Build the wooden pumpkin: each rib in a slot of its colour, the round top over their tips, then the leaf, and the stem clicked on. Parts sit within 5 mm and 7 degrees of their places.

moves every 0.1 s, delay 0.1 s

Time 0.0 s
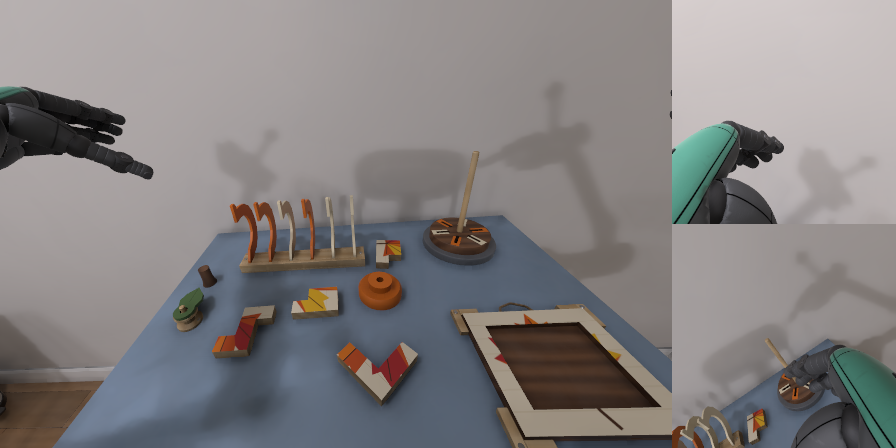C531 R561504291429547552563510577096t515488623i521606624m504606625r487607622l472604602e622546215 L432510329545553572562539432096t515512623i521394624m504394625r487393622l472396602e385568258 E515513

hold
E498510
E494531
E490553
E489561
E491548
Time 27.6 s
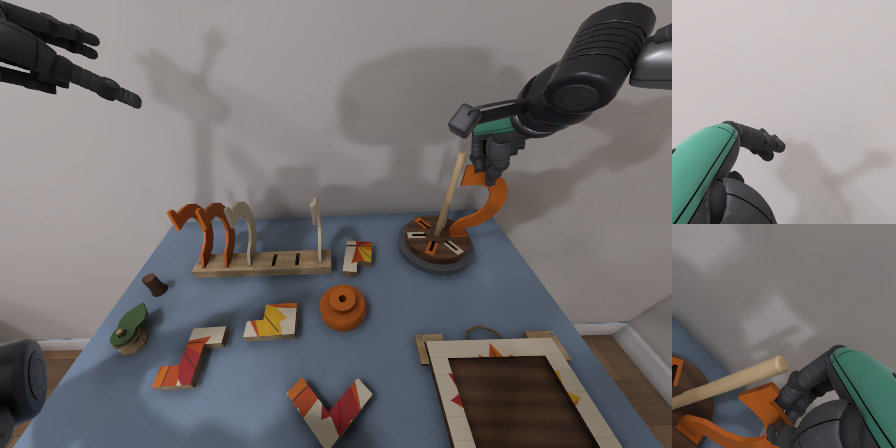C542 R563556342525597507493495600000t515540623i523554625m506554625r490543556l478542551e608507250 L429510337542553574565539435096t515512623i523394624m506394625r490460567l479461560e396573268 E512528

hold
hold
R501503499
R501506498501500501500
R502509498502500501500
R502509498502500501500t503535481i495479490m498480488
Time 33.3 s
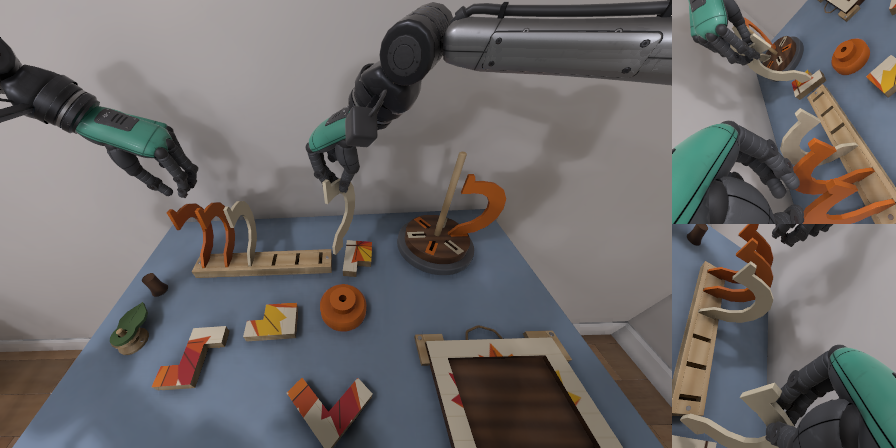C542 R501553337510598518414499551000t516540623i524555625m506553625r490540559l479540553e587507269 L427554339500599517400501496016t515468624i523438625m507437625r490460566l479461559e384553268 E512528

R545492489502542500500r499501498l500501499
R546494489502543499500
R546495490501543499500
R545495491501542498500r500502499l500501499e499484488
R544496492501542498500e495485492 L500500500
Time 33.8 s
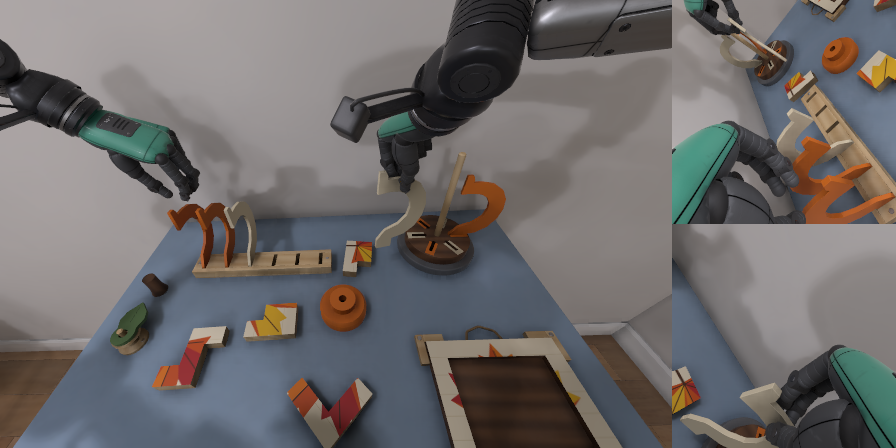C542 R525550331520598509475496597000t516540623i524555625m506553625r490542556l478541552e594495257 L427555339500598519400500500019t515470625i523436625m507436625r490460566l479461560e384553267 E512528

R542497494500543497500e491488498
R540498497500543497500e487491504
R537501500500542497500e483495509
R532502502499541497500e483499512
R524505504499536498500e481502515
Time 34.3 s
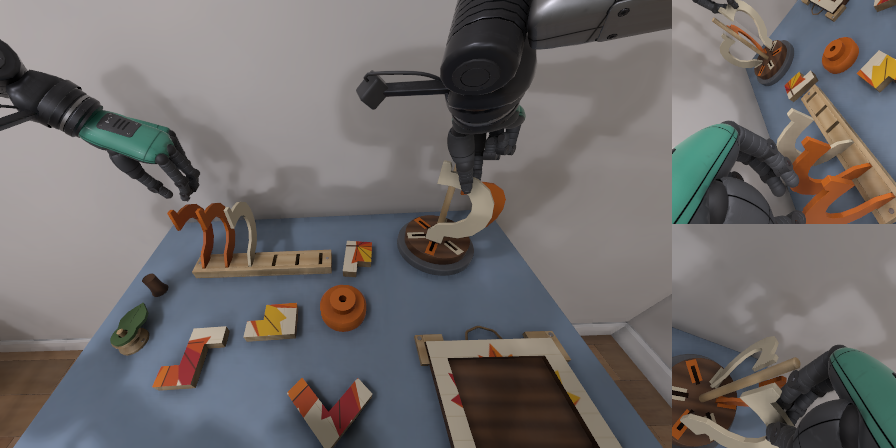C542 R548549328523597493550494586000t516540623i524555625m506553625r490543556l478542551e590490256 L427555339500598519400500500019t515470625i523436625m507436625r490460566l479461560e384553267 E512528

R515506504499529498500t506545469
R507506502499519498500
R503504501500510499500
R501502500500504499500
hold
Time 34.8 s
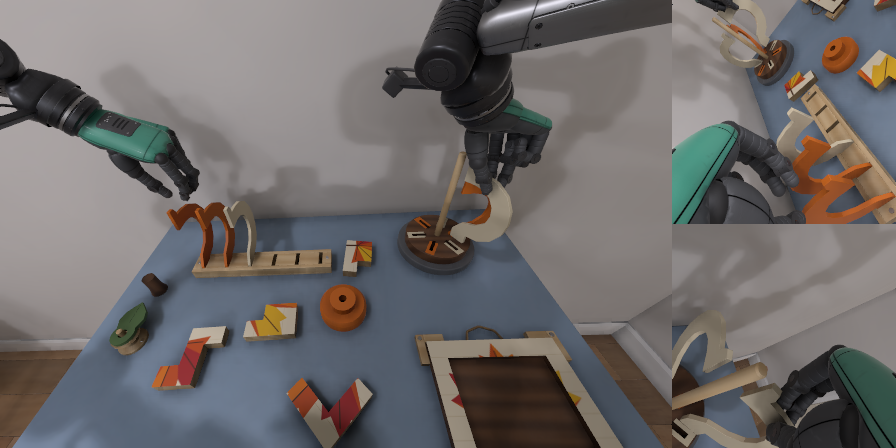C542 R556552329519597482583494555000t516540623i524555625m506553625r490543556l478542551e583492262 L427555339500598519400500500019t515470625i523436625m507436625r490460566l479461560e384553267 E512528

hold
hold
R498502500
R497505500500499501500
R496507500500498501500
R496508499500498500500
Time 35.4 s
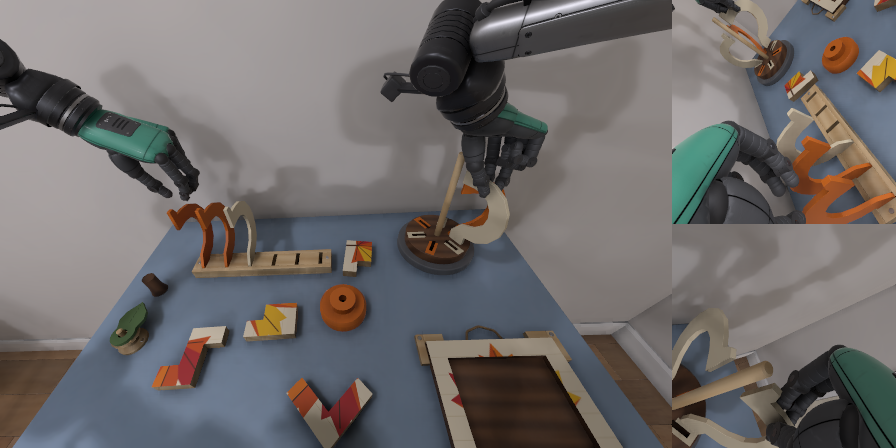C542 R555553329519596482583494555000t516540623i524555625m506553625r490543556l478542551e583492263 L427555339500598519400500500019t515470625i523436625m507436625r490460566l479461560e384553267 E512528

R497508499
R499507500
R500504500
R501502500t505545469i493472484
hold
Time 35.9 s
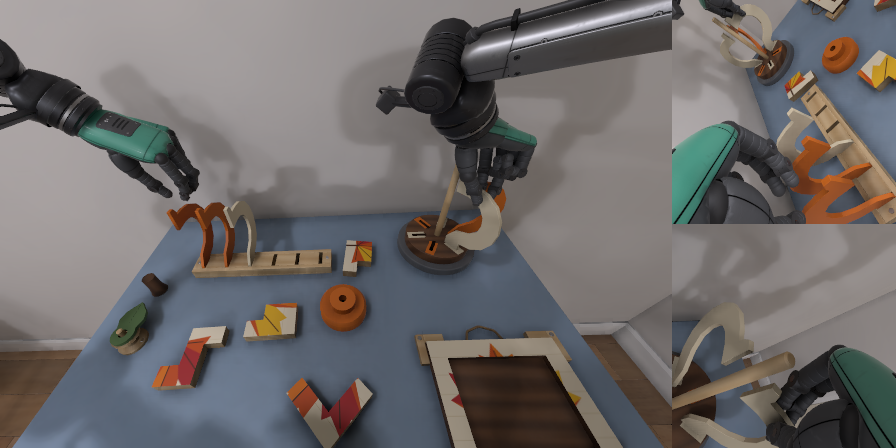C542 R554557329520596482582494557000t516540623i524555625m506553625r490543556l478542551e583494264 L427555339500598519400500500019t515470625i523436625m507436625r490460566l479461560e384553267 E512528

hold
hold
R500503499500500501500 L499506500
R501506499501500502500 L499513500
R503509498501500502500 L499519500
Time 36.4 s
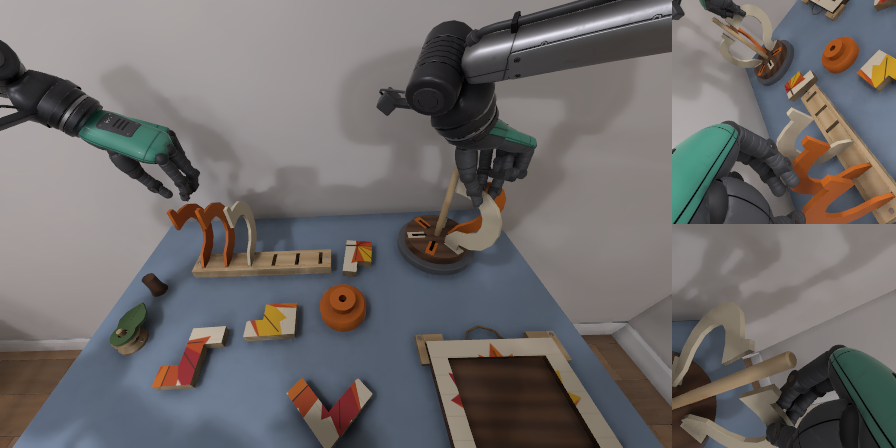C542 R554558329519597482582495557000t516540623i524554625m506553625r490543556l478542551e584494264 L427557339500598519400500500019t515470625i523436625m507436625r490460566l479461560e383554266 E512528

R503509498501501502500t502536480i494479489m499482489 L499522500t500496500i500502500m500502500
R502506499t500513495i498492497m500493497 L499517499t500494500i500504500m500505500
Rt500499500i500501500m500501500 L500510499500501500500t500494500i500504500
Rt500499500i499502500 L500504500t500495500i500505500m500505500
Rt500499500i500502500m500502500 L500502500t500495500i500505500m500505500
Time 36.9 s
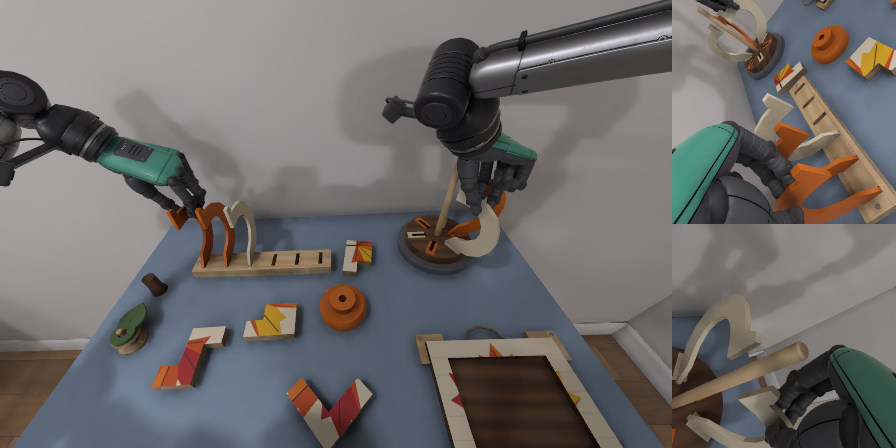C542 R555561328517597483583496556003t516537624i525556626m506555625r490543556l478542551e585495264 L426565339500598519400500501009t515464625i523440625m507441625r490460566l479461560e383557263 E512528

Rt500499500i500502500m500502500 Lt500495500i500505500m500505500
R500499500t500496500i500505500m500506500r500499501l500499501 Lt500499500i500505500m500503500
R500495500t500493500i499507500m500507500r500499502 L500498500t501489496i499504498m499505498
R500491499500499500500m500506500r500498506l501498505 L500496500t504468484i497513493m498513492r500500498l500500498
R502487498500496500500t499497500r500499504l501499504e504492492 L500488500t508453470i495521488m498521486r500500497l501500497
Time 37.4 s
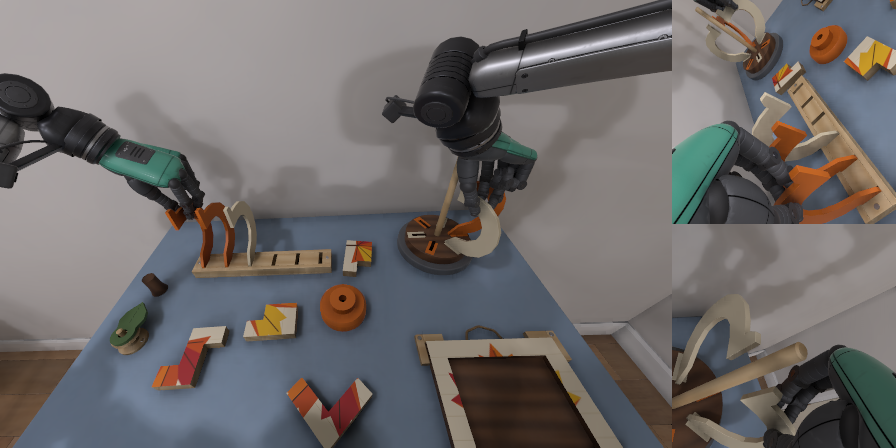C542 R555560328517597483583496556015t516532624i524562626m506562625r490542557l478541552e585495263 L426565339500598519400500501002t515461625i523445625m506445626r490460566l479461559e383556263 E512528

R506485496500490499500r500499507e510490486 L500478499t509452466i495525487m499524484r500500497
R518490488501480498500r500499505l500500502e530493473 L500468497i494526486r500500497l501499497
R531498481502470498500r500499503e549500458 L501461495r500500497e499482509
R540503475503465498500r500500502l500500502e561511442 L504452489500499500500t507454467r500500497l500500498e496473506
R543506471504463498500r500500501e564527431 L506448483r500500497l500500498e496472505
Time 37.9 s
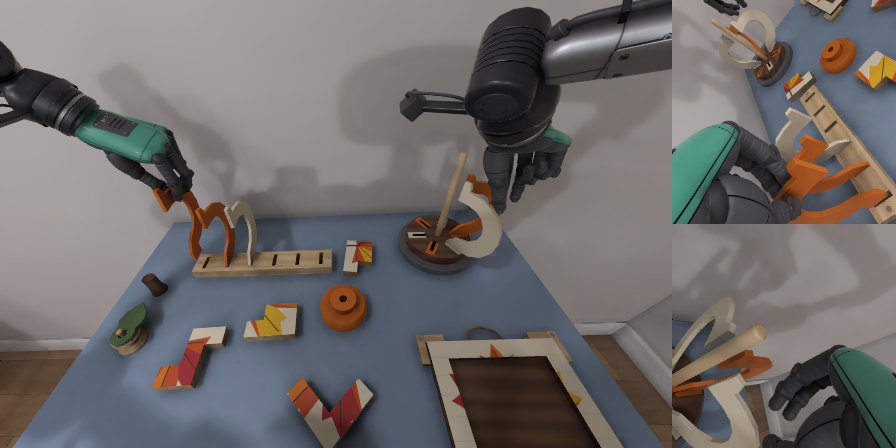C542 R563555324523597491563492577019t515530624i524564626m506564625r490540565l478540557e597492252 L427553338500598519400500501000t516459624i524444625m506445625r491460561l479460555e383551267 E512528

R540506472504465499500l500500502e558541426 L510452481500498500500e497475503
R536506475503468500500e546553426 L516461481501497500500m498524484r500499498l500499498
R534507477503469500500l501500501e532568429 L521468482501496500500
R533507477503469501500e519578429 L530477487500495499500
R535508476503469501500e504573433 L539486492500493499500r499499499l500499499
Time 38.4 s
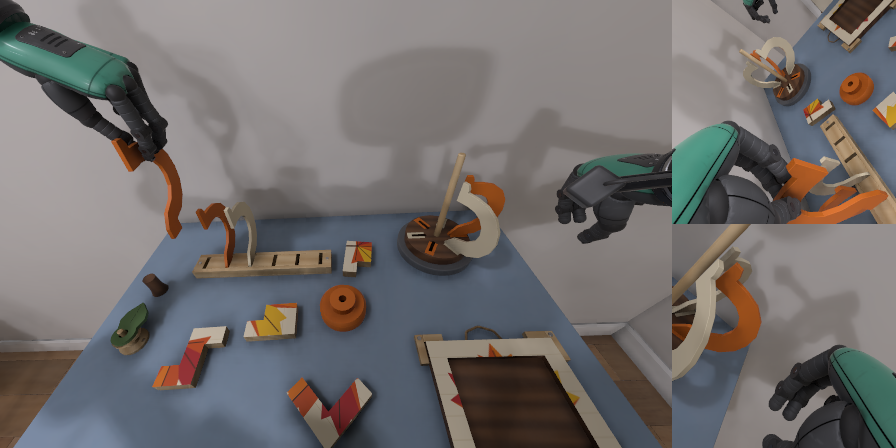C542 R583558312525596514505484599019t515530624i524564626m506564625r490540566l478540559e624516214 L433529329499598520400500496000t515459624i524445625m506445625r491460558l479459552e383540271 E512528

R535508476504469501500e492556440 L548493496501493499500
R533508477504468501500l500499500e487540452 L557501502502493499500
R527508481504472501500e488528470 L564510509502492499500r500499499
R516504490503481501500e493516486 L566514515502492499500
R507502495501489501500 L565517518501493499500
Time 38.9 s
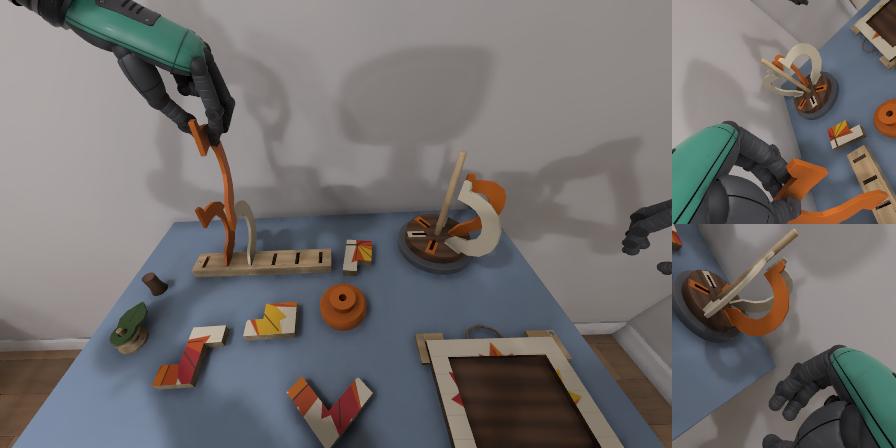C542 R601562299509594533450476583019t515530624i524564626m506564625r490540566l479539559e621545185 L464527329497598522402501481000t515459624i524445625m506445625r490458557l478458551e397541287 E512528

R502500498500495500500 L563518520501494499500r500499499
L563520521502494499500
L563520522502494499500
L562521523502494499500
L562521523502494499500
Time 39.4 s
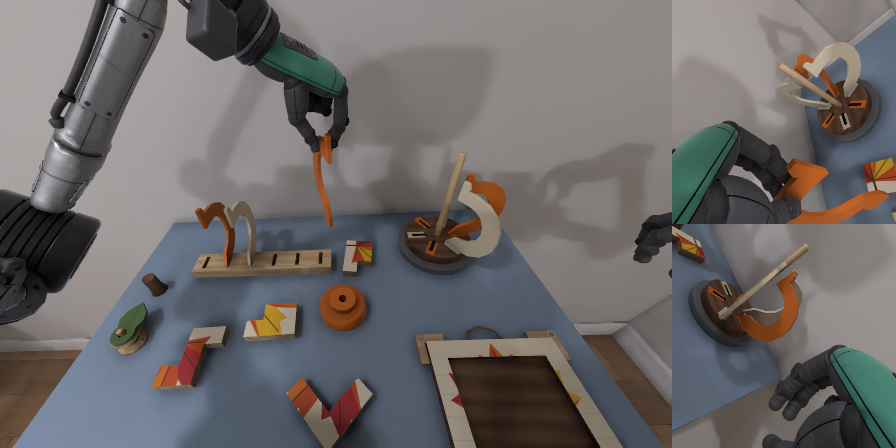C542 R602563299507594534444475579019t515530624i524564626m506564625r490540566l479539559e620546185 L499538340495597522405502470000t515459624i524445625m506445625r490457556l478458551e420543300 E512528

L562521523502494499500
L562520523502493499500
L558519522502493499500
L552518519502494499500
L540515514502495499500e531496500
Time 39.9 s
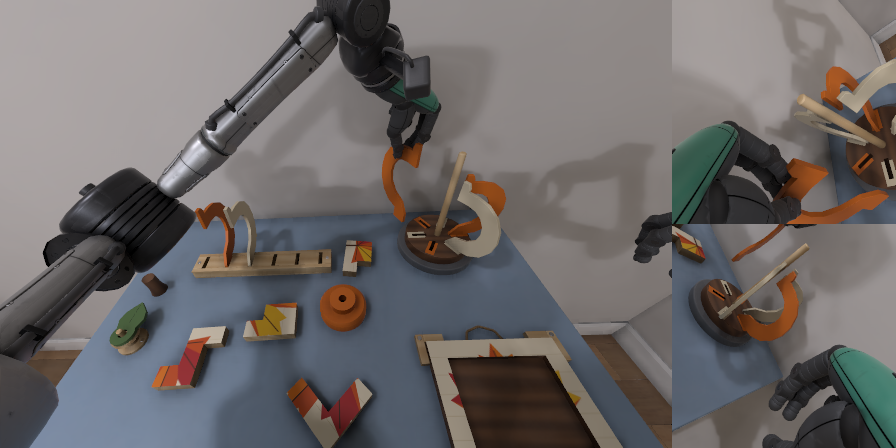C542 R602563299507594534444476579019t515530624i524564626m506564625r490540566l479539559e620546185 L532548351492597523409502459000t515459624i524445625m506445625r490457556l478458551e446542304 E512528

L523511509502496499500
L510507505501497499500
hold
hold
hold
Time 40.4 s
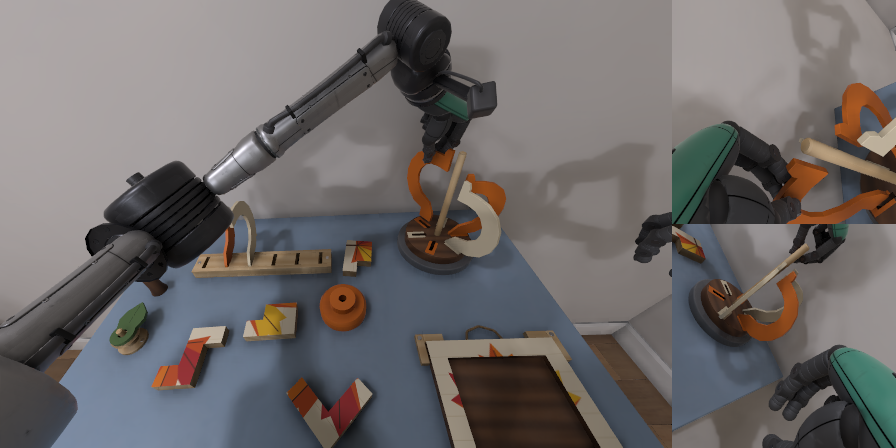C542 R602563299507594534444476579019t515530624i524564626m506564625r490540566l479539559e621546185 L541552354491597524411504454000t515459624i524445625m506445625r490457556l478458551e452541304 E512528

hold
L500503500501501500500t507455468i494526485
L501506500
L501509500500501500500
L501509500
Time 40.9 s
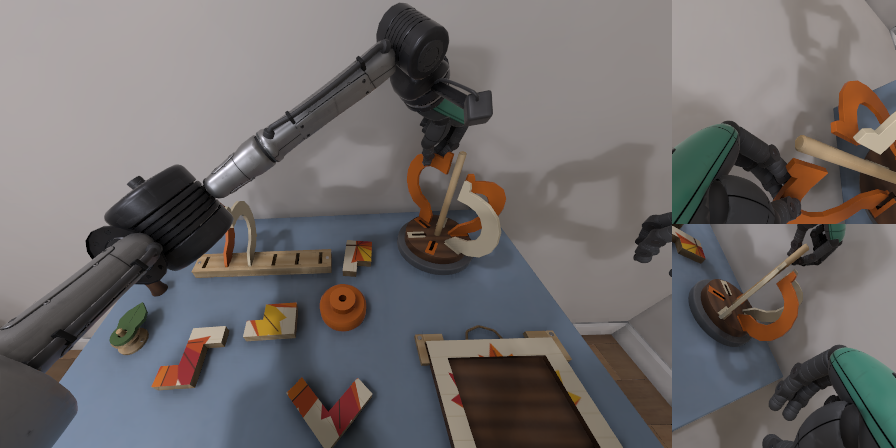C542 R602563299507594534444476579019t515530624i524564626m506564625r490540566l479539559e620546185 L541555354492596525411504455000t515459624i523444625m506445625r490457556l478458551e451542304 E512528

L501508500500501500500
L500506500
L500504500
L500503500
hold
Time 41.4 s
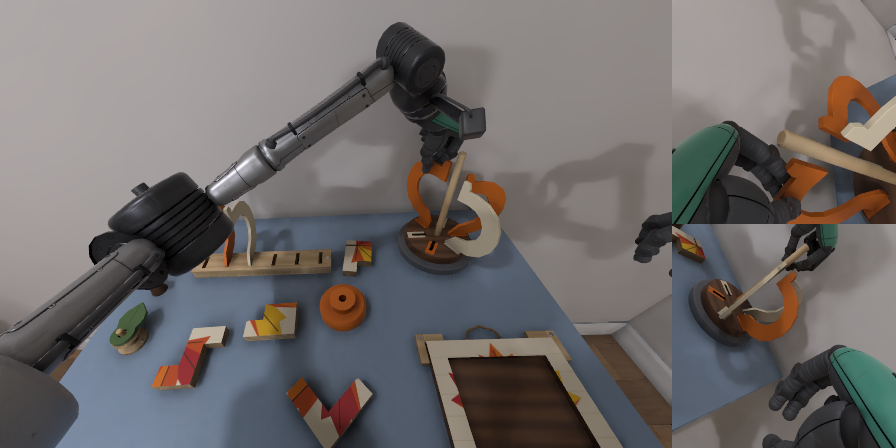C542 R602563299507594534444476579019t515530624i524564626m506564625r490540566l479539559e620546185 L542558354492596525410504456000t515459624i523445625m506445625r490457556l478458551e451544304 E512528

hold
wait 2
L499502500
L499506500t506455469
L500509500
L500508500t504464479i496521490m498519488
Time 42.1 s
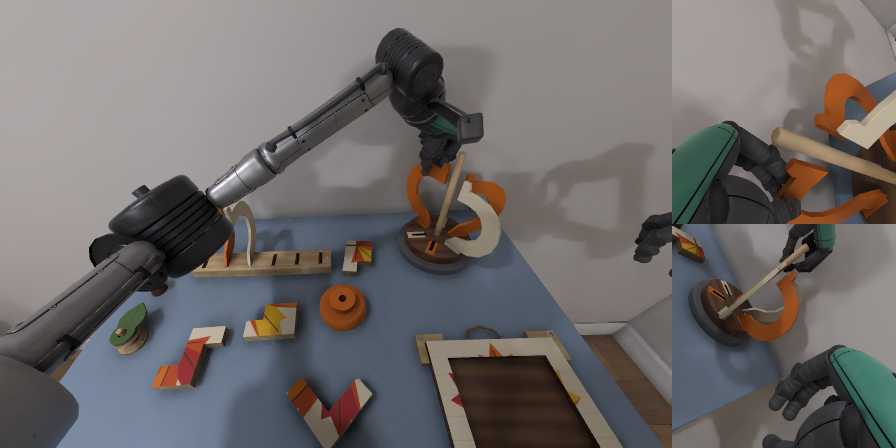C542 R602563299507594534444476579019t515530624i524564626m506564625r490540566l479539559e620546185 L542560354492596525410504456000t515459624i523445625m506445625r490457556l478458551e450546304 E512528

Lt501487495i499507497m499507497
Lt500501500i500499500m500499500
Lt500501500i500499500m500499500
Lt500501500i500498500m500498500
Lt500501500i500498500
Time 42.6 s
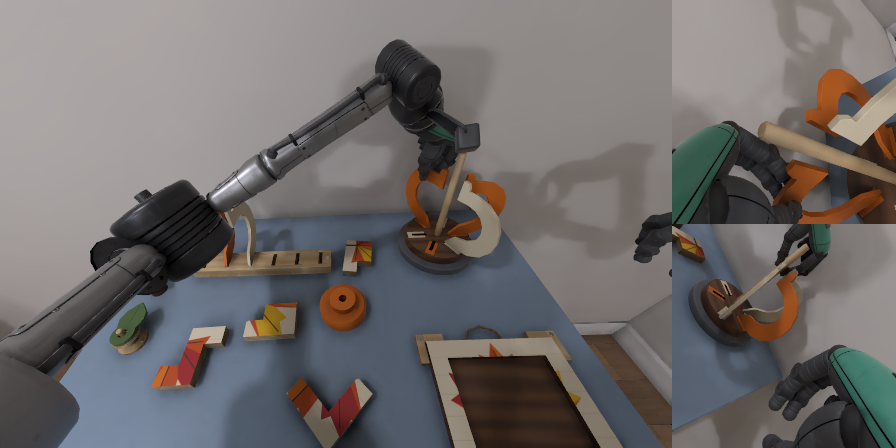C542 R602563299507594534444476579019t515530624i524564626m506564625r490540566l479539559e620546185 L542562354492596525410504456004t515462624i523443625m506443625r490457556l478458551e450546303 E512528

Lt500505500i500494500m500495500r500501501l500501501
L500496499t500508500i500493500m500494500r500503503l500501504
L499491499i500496500r500502506l500501503
L497483499l501501506
L492478498499501500500r500500503
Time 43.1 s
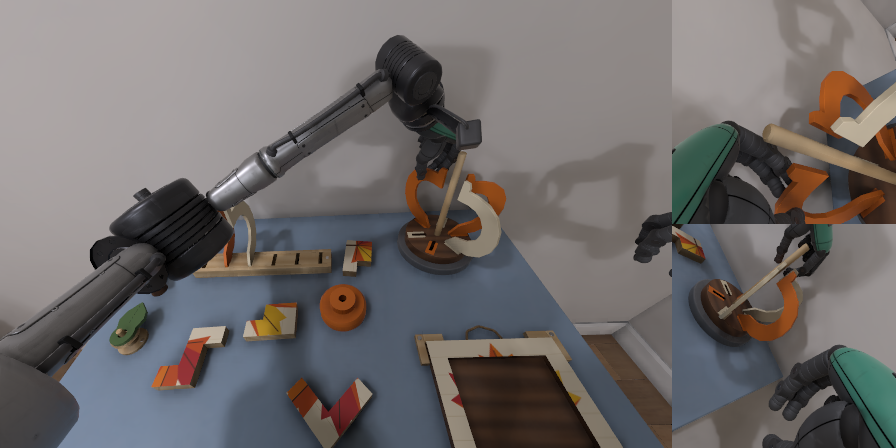C542 R602563299507594534444476579019t515530624i524564626m506564625r490540566l479539559e620546185 L541560354492596525410504456018t515469624i523436625m506437626r490460559l478460554e450545304 E512528

L477480496499504500500r500500502
L461487493499506500500r500500502
L445493490499508500500r500500502l500501501
L435497488498510501500r500500502e444509491
L431500488497510501500r500500502l500500501e442508486
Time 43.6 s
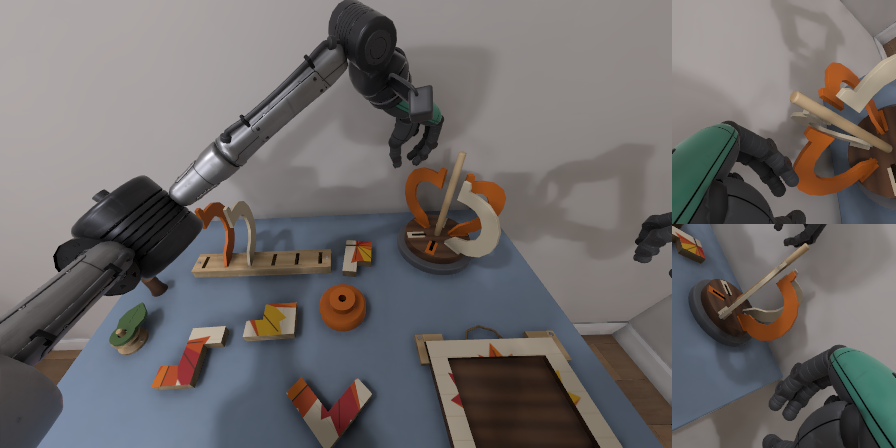C542 R602563299507594534444475579019t515530624i524564626m506564625r490540566l479539559e620546185 L522552351495597525406504465019t515470624i523436625m506436626r490460564l479461559e431546302 E512528

L431502488497510501500
L431504488498510501500
L431505488498510501500
L430506488497510502500
L431506489497510502500
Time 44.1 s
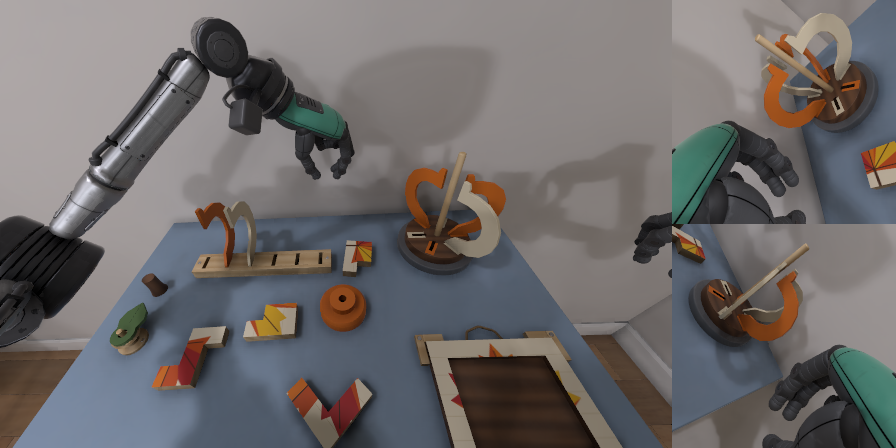C542 R602563299507594534444475579019t515530624i524564626m506564625r490540566l479539559e620546185 L486553345498597523402502483019t515470624i523436625m506436626r490460566l479461560e402550289 E512528

L433507489497510501500
L438508489498510501500
L450509491498508501500
L464508493498505501500e480490477
L479506496
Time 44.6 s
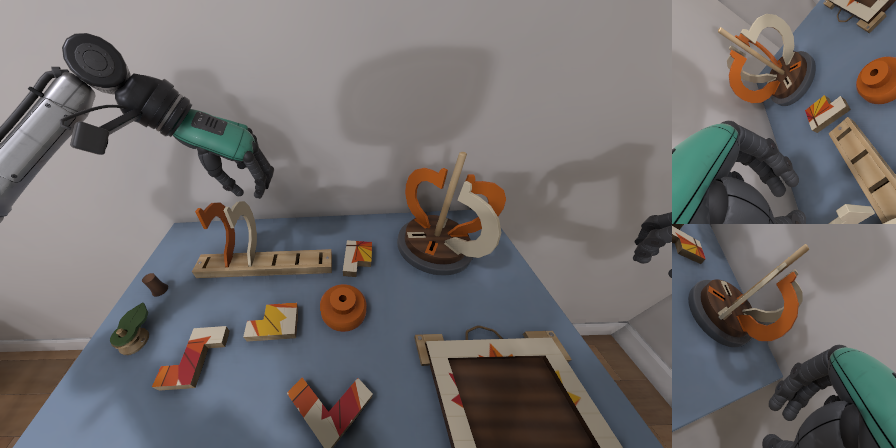C542 R602563299507594534444475579019t515530624i524564626m506564625r490540566l479539559e621546185 L454557339501598520400501499019t515470624i523436625m506436626r490460566l479461560e385547272 E512528

L491503498
hold
hold
hold
L500505501500501501500
L500511501
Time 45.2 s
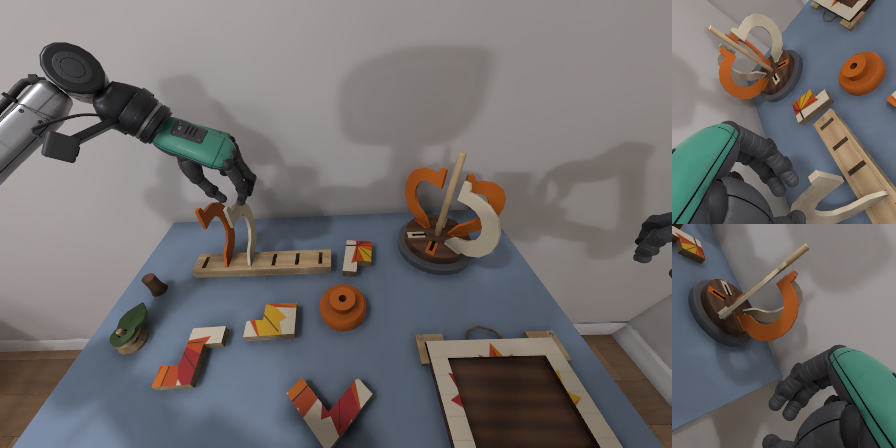C542 R602563299507594534444476579019t515530624i524564626m506564625r490540566l479539559e620546185 L450559339500598519400500500019t515470624i523436625m506436626r490460566l479461560e384546271 E512528

L501515501
L500514500t500498500i500502500m500503500
L500509500t500496500i500504500m500506500
L500504500t500496500i500504500
Lt500496500i500504500m500506499
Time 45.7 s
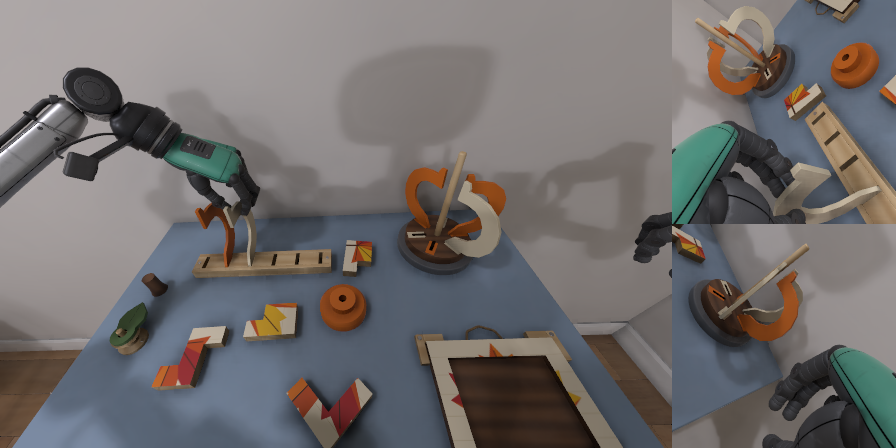C542 R602563299507594534444476579019t515530624i524564626m506564625r490540566l479539559e621546185 L451565339499598519400499501015t515468624i523438625m506439626r490460566l479461560e383547269 E512528

Lt500496500i500504500m500506499
Lt500496500i500505500m500505500
Lt500496500i500505500m500504500
L500499500t500501500i500505500m500499500
L500496500t500499499i500504500m500501499
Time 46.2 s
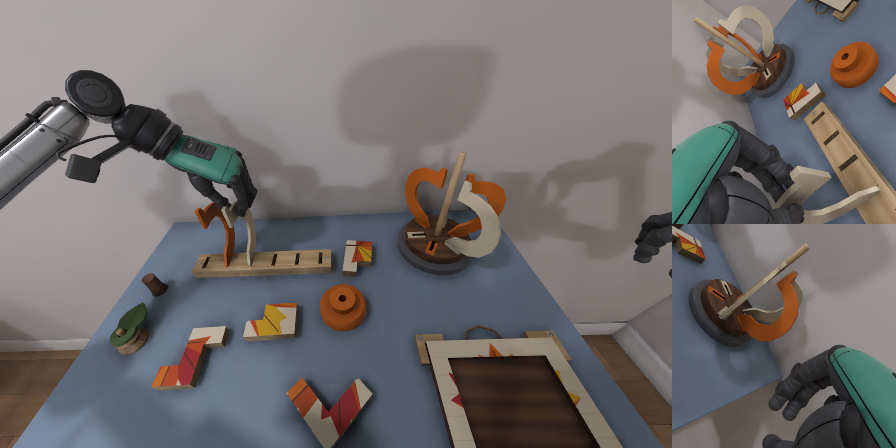C542 R602563299507594534444476579019t515530624i524564626m506564625r490540566l479539559e620546185 L451565339499598519400499501004t515464625i523445625m506446626r490460566l479461560e383547269 E512528

L500489500t502478492i498508496m499511495r500500499l500500498
L502482500t505460479i496517491m498519489r500500497
L510482500500497500500t508450466i494524486m497524484l501500497
L521486501500492500500t508452467i494525486m497524483r500500497
L538490501501482500500m497525483r500500497l501499497
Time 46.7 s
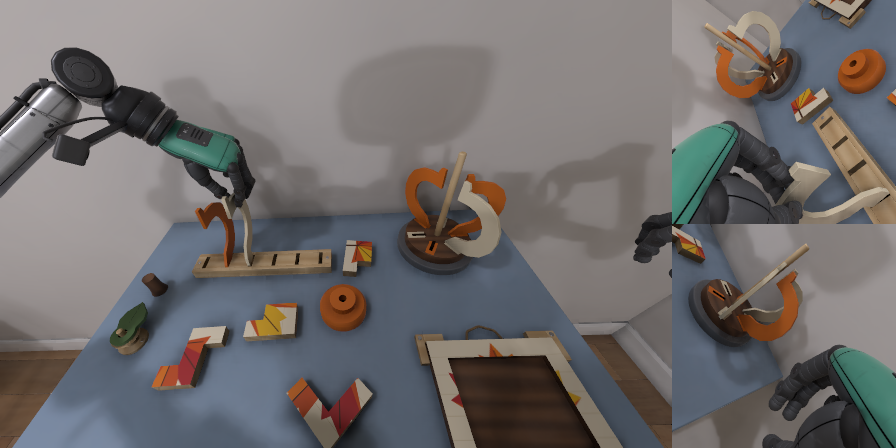C542 R602563299507594534444476579019t515530624i524564626m506564625r490540566l479539559e621546185 L452559339499598519400499499000t516461624i523446625m507447625r490460564l479461558e385547272 E512528

L553492501502473499500r500500497
L563493501502467499500r500500497l500500498
L568493501503463499500r500500497l500500498
L571494501503461500500
L571494501503461500500t507454468r500499498l500499498
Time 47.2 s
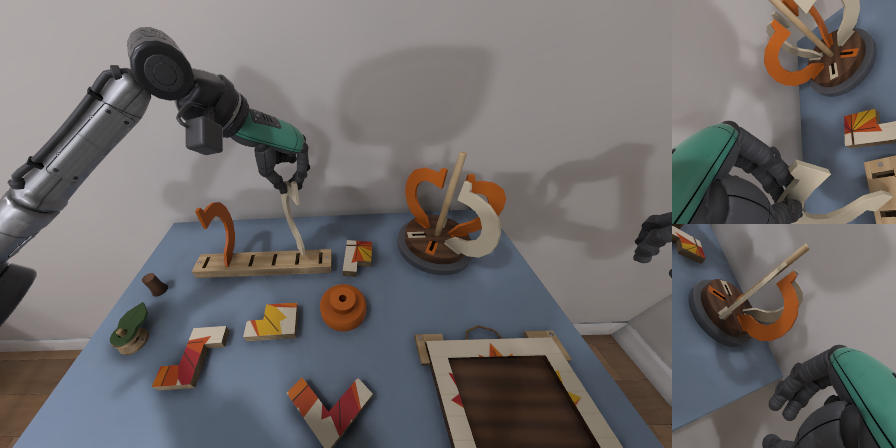C542 R602563299507594534444476579019t515530624i524564626m506564625r490540566l479539559e621546185 L480555340490598518413500451000t516461624i524446625m506447625r491460559l479460554e399549287 E512528

L571495501504461500500
L571496502504461500500
L569498502503462501500i494525485r499499499l500499499e586470518
L564499503503465502500e579456507
L550500504503473502500e561458498
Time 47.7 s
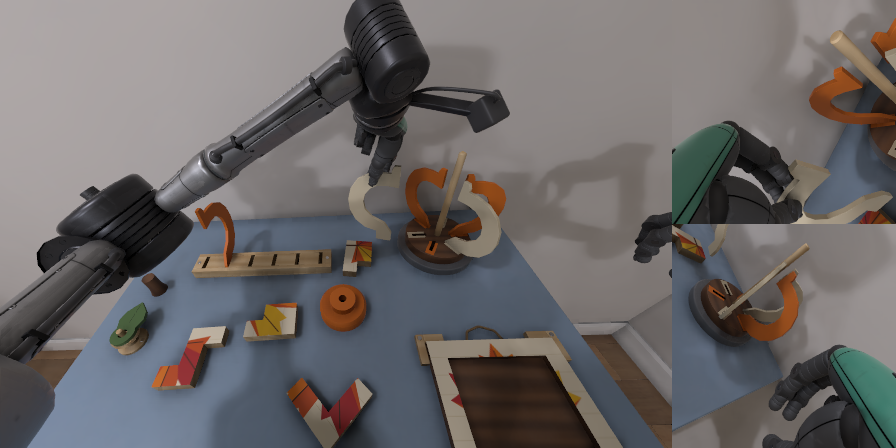C542 R602563299507594534444476580019t515530624i524564626m506564625r490540566l479539559e620546185 L521553340477597509473503404000t516461623i523446625m506447625r490459557l478459551e450536305 E512528

L534501504502483501500i494526485r500498499e543469494
L518501503501491500500e522481495
L507501501e507490498
hold
L500500500
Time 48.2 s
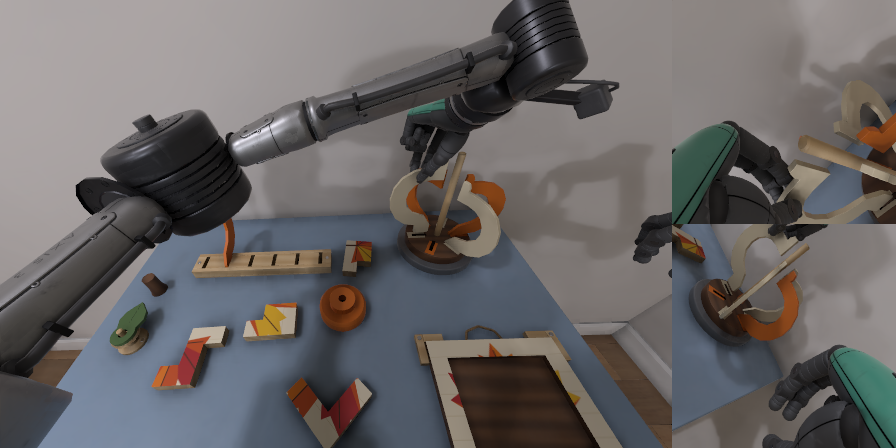C542 R602563299507594534444476579019t515530624i524564626m506564625r490540566l479539559e620546185 L534553342474596506495505400000t516461623i524446625m506447625r490457556l478458551e462526303 E512528

hold
hold
L499501501500502500500
L499503501500503500500e494497501
L499505501500503500500e494495501
L500506501500503500500e494496501
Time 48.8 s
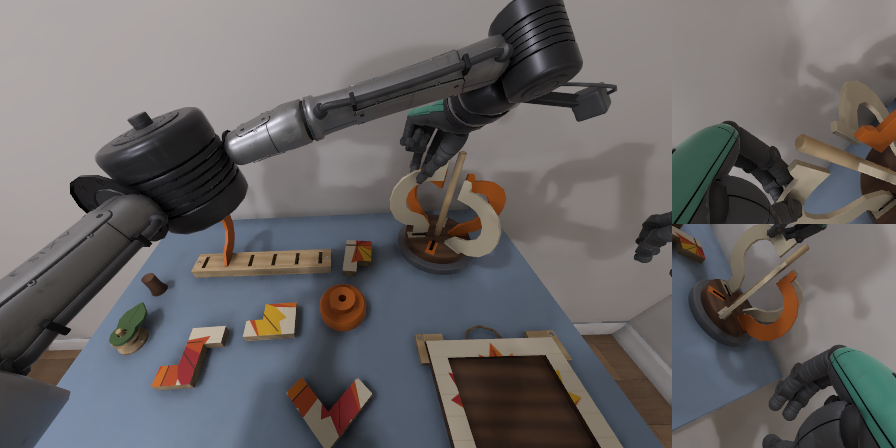C542 R602563299507594534444476579019t515530624i524564626m506564625r490540566l479539559e620546185 L534554342474596507492505400000t516461623i524446625m506447625r490457556l478458551e461526303 E512528

L500507501t506454469m497526482e496499500
L500506500
L500503500
hold
hold
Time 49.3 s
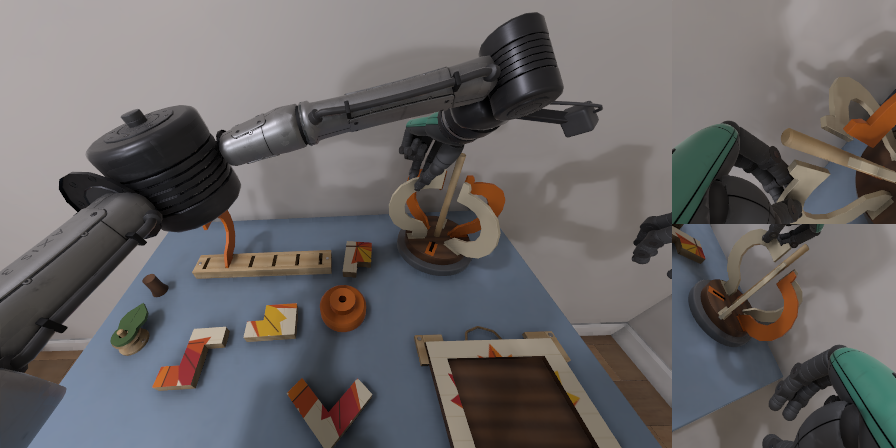C542 R602563299507594534444476579019t515530624i524564626m506564625r490540566l479539559e620546185 L534558343474596507490505401000t516461623i524446625m506447625r490457556l478458551e460526303 E512528

hold
L500503499
L500506498501500500500
L500509498
L500508498501499500500t504464480i495520490m498520487
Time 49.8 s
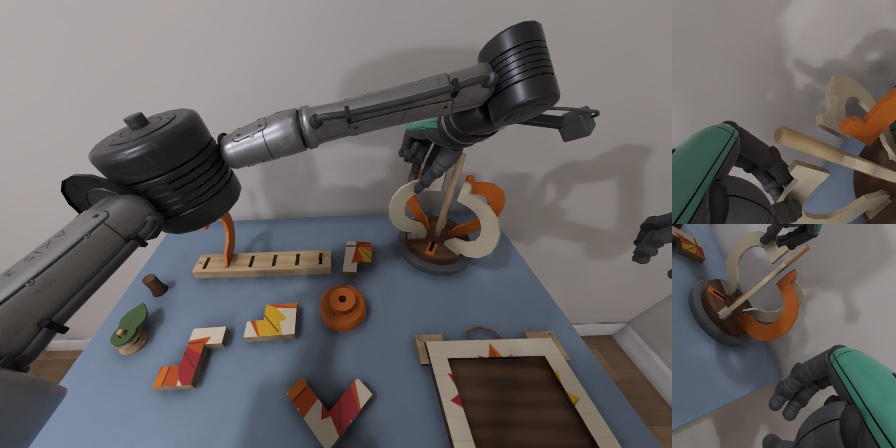C542 R602563299507594534444476579019t515530624i524564626m506564625r490540566l479539559e620546185 L534560342474596508490506401000t516461623i524446625m506447625r490457556l478458551e459527304 E512528

Lt501486495i498507497m499507496
Lt500501500i500499500m500499500
Lt500501500i500499500
Lt500501500i500499500m500499500
Lt500501500i500498500m500498500
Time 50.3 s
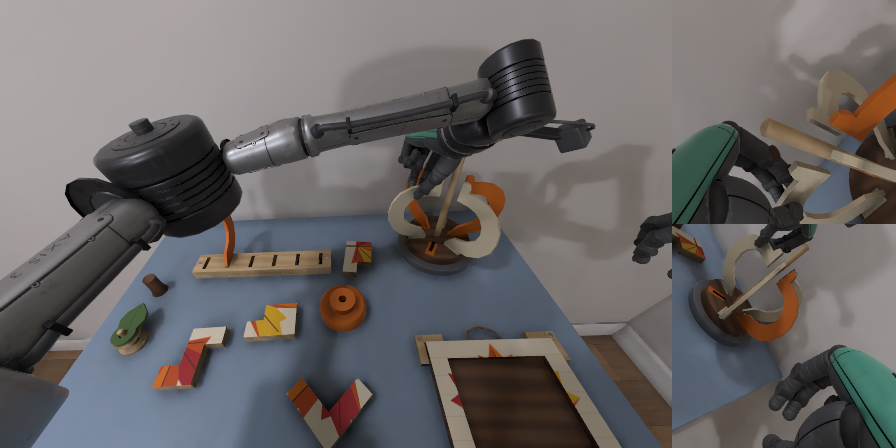C542 R602563299507594534444476579019t515530624i524564626m506564625r490540566l479539559e620546185 L534561342474596508491506401004t516464624i524444625m506445626r490457556l478458551e459528304 E512528

L500499500t500504499i500494499m500493499r500501501l500501501
L500496500t500508500i500492500m500491500r500501502l500500503
L499492500t500506500i500494500r500502506l500501503
L496486500500502499500m500497500r500501504l501503504e494488501
L491484500500505499500r500503504l501502504e484482501
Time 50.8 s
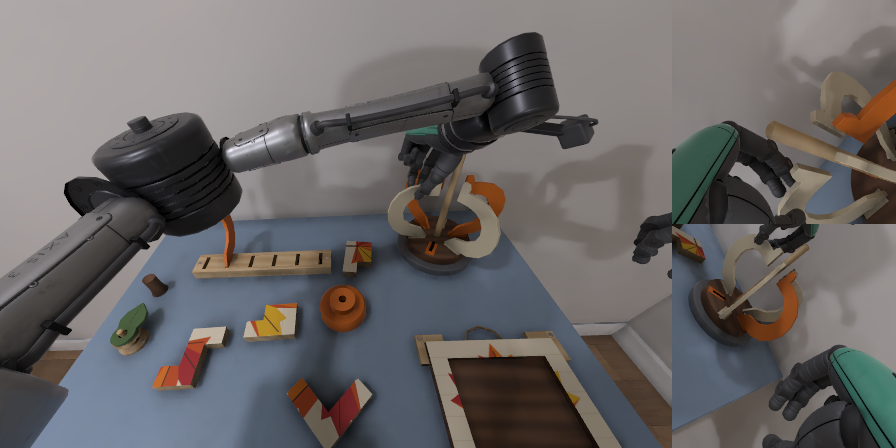C542 R602563299507594534444476579019t515530624i524564626m506564625r490540566l479539559e620546185 L534560342474596508491506401019t516470624i524437625m506436626r490459559l478459554e459527303 E512528

L476488499499511496500t499500501r500502503l500500502e461491504
L460493498497517493500r500501503l500500502e434503503
L444499498495523491500l500500502e415517497
L434499498495528491500e406525484
L429500497493529491500r500499501l501500502e405526469
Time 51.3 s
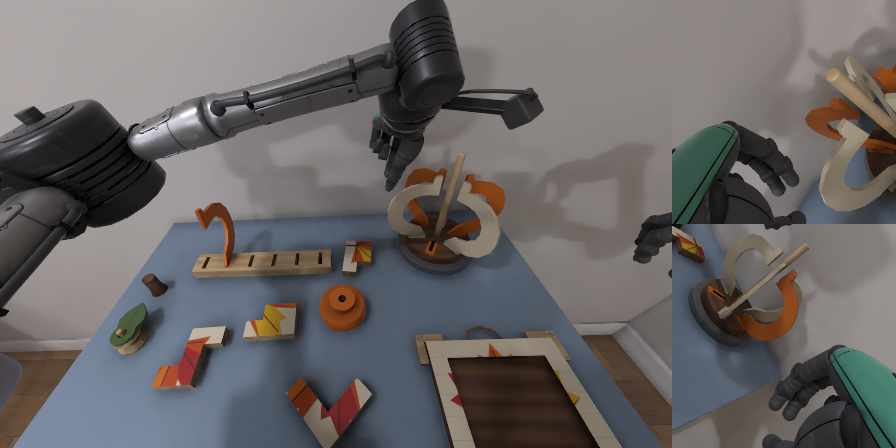C542 R602563299507594534444475579019t515530624i524564626m506564625r490540566l479539559e620546185 L515554341488599510462505408020t515471625i524436625m506436625r490461564l478461558e423528302 E512528

L428498497492530491500r500499501
L428499497491530492500r500499501
L428499498490530493500
L428499500489531494500
L429499500489531494500
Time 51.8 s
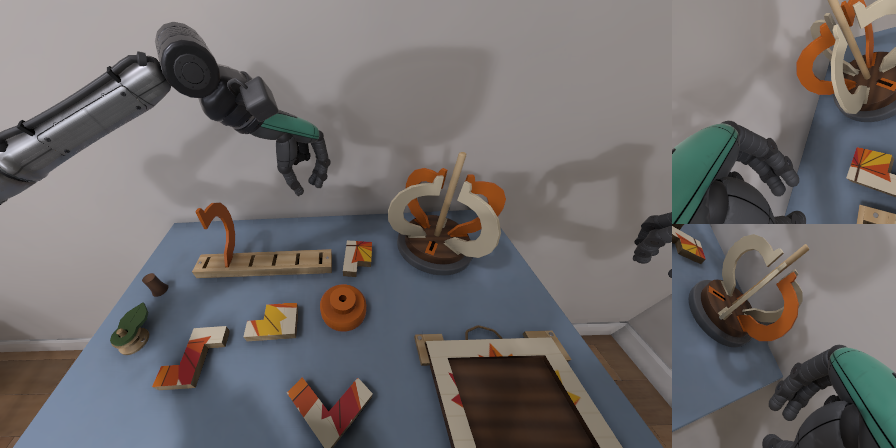C542 R602563299507594534444475579019t515530624i524564626m506564625r490540566l479539559e621546185 L477554340504600497419502441020t515471625i524436625m506436625r490460566l479461560e389535280 E512528

L431500501488531496500
L433503501488531497500e502500503
L444506501489528498500e508498511
L457508502491523500500e511498514
L474507501494515501500
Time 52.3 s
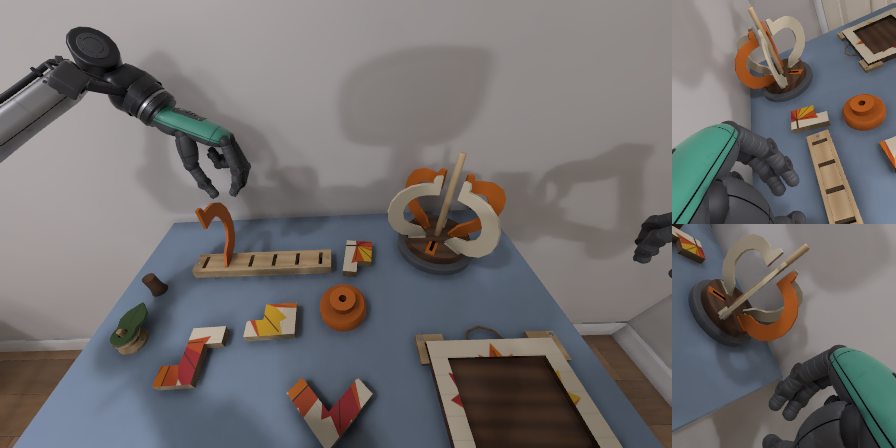C542 R602563299507594534444476579019t515530624i524564626m506564625r490540566l479539559e621546185 L444556339504597475400501490020t515471625i524436625m506436625r490460566l479461560e389535280 E512528

L488505500496507501500
L496503500
hold
hold
hold
